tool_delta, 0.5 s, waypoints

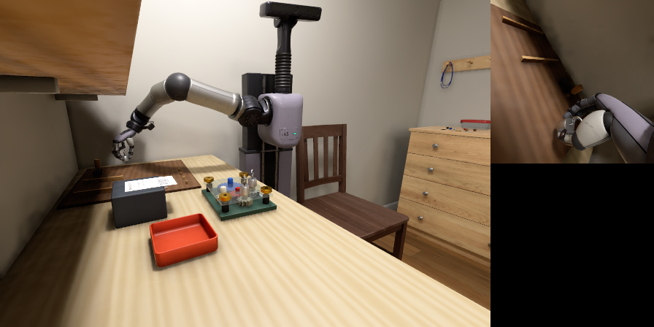R -498 206 913, 0 100 0, -75 0 -66, 17, tips 13 23 104, 20 52 105, 5 54 106, -9 36 47. Base. Camera 1043, 0 25 97, 100 0 0

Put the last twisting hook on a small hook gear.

R632477491500501458485t501518495i499493498m500490496r500500500 B500500500
